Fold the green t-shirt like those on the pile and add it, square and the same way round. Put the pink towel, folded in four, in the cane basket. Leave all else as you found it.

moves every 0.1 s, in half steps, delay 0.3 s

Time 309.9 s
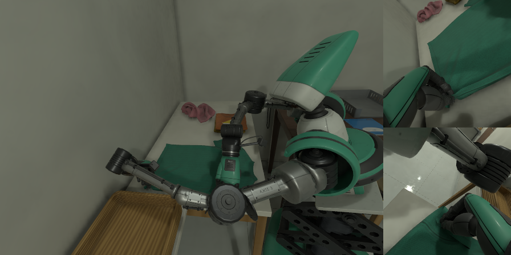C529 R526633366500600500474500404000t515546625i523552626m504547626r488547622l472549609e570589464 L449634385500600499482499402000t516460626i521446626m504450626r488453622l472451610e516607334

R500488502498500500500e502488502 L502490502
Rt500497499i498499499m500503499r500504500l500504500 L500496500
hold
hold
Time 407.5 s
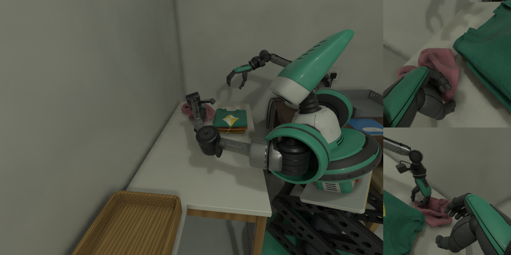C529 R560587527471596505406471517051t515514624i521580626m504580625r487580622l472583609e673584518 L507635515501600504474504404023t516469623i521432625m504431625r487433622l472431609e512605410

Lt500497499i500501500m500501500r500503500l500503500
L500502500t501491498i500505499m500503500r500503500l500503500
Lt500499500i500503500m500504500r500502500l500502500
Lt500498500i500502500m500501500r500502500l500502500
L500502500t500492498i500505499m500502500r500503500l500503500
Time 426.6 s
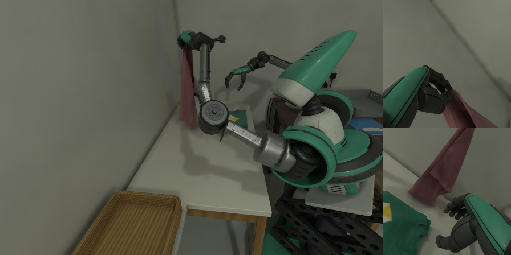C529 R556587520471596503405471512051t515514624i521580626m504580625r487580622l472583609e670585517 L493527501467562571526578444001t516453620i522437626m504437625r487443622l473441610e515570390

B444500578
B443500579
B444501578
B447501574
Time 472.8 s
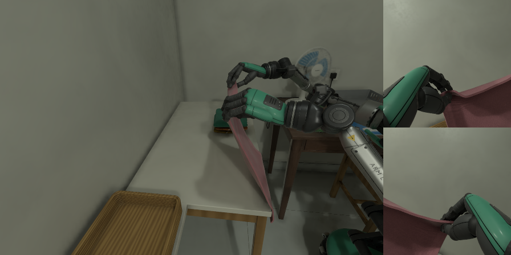C529 R536555430423562484436424511000t514539625i522550626m505550626r488547622l473548609e651590470 L524556365440560554564576487001t515453621i522437626m504437625r487443622l473441610e601597275

R462514504501500506500 L460512505503500506500
R458516505 L458516505503500506500
R456518505501500506500e478504484 L456518505501500506500
R456520505501500506500e480504484 L456520505501500506500
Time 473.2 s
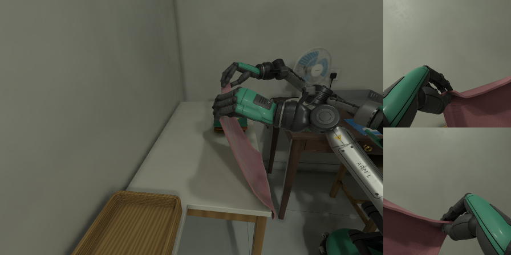C529 R530556431422560485438422511000t514539625i522550626m505550626r488547622l473548609e648591467 L518556366438557554562578489001t515453621i522437626m504437625r487443622l473441610e600597279

R456522505501500506500 L456522503
R456522505500500504500 L456522505500500504500
R456522505500500504500 L456524505500500504500
R460522507500500504500 L460522507501500506500
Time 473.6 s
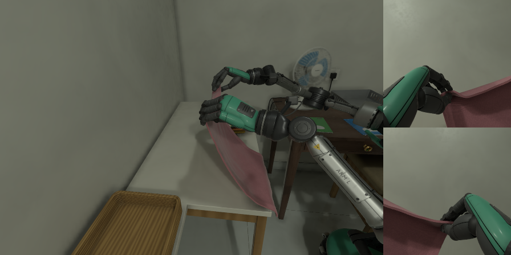C529 R521559432420558485441420511000t514539625i522550626m505550626r488547622l473548609e643592464 L509559367436554555559580489001t515453621i522437626m504437625r487443622l473441610e599599282

R464522506500500504500 L464520506e496500519
R467520508500502504500 L466520506502498504500e496498519
R466522506500500504500 L466520506502498504500e497498523
R466522506500500504500 L466522506e497500525
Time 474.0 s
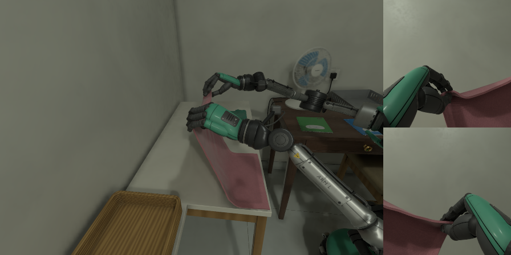C529 R512564433418556485443419510000t514539625i522550626m505550626r488547622l473548609e639593460 L500564368435552555557582489001t515453620i522437626m504437625r487443622l473441610e598600287

R468524506500500504500 L469524508500500504500
R468526506500500504500 L468526506
R469524508 L468526506
R470524505500502504500 L470524505500500502500
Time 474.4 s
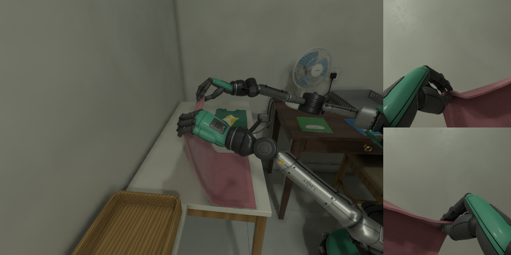C529 R505568435417554485445417510000t514539625i522550626m505550626r488547622l473548609e635594456 L493569369433551555555583490001t515453620i522437626m504437625r487443622l473441610e597599291

R472524505 L471526507500500504500
R474526505500500502500 L472524505
R476522505 L476522505
R482516504502500502500 L484516504
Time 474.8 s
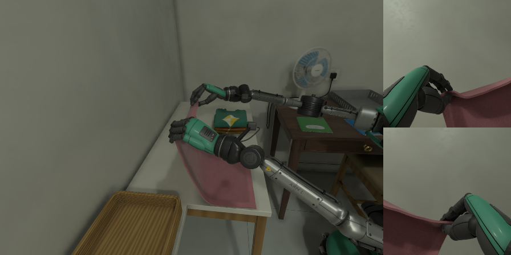C529 R498574436416552485447416510000t514539625i522550626m505550626r488547622l473548609e631596452 L486574371433550555554584490001t515453620i522437626m504437625r487443622l473441610e597599296

R488510501 L488512501
R494506503
hold
hold
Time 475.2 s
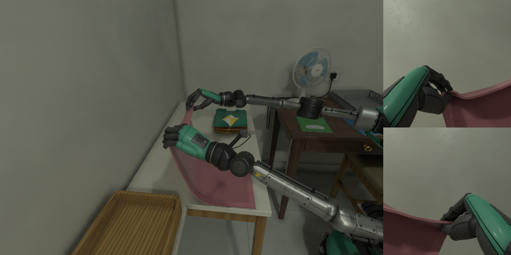C529 R493579437415551486447415509000t514539625i522550626m505550626r488547622l473548609e628595447 L481579371432548555553585490001t515453620i522437626m504437625r487443622l473441610e597597301

hold
hold
L500500500
hold
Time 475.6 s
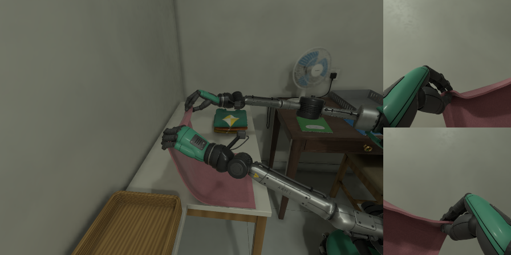C529 R492580437415551486448415509000t514539625i522550626m505550626r488547622l473548609e628594446 L480580371432548555552585491001t515453620i522437626m504437625r487443622l473441610e597596302

hold
hold
hold
hold
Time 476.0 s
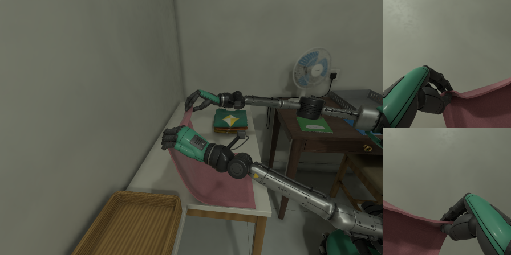C529 R492580437415551486448415509000t514539625i522550626m505550626r488547622l473548609e628594446 L480580372432548555553585491001t515453620i522437626m504437625r487443622l473441610e597596302

hold
hold
hold
hold
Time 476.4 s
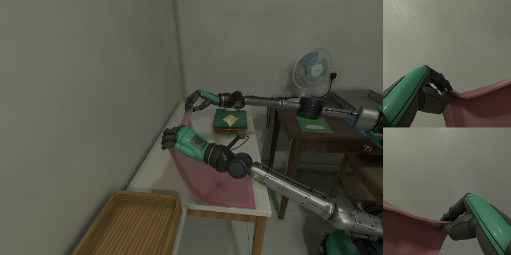C529 R492580437415551486448415509000t514539625i522550626m505550626r488547622l473548609e628594446 L480580372432548555553585491001t515453620i522437626m504437625r487443622l473441610e597596302

hold
hold
hold
hold
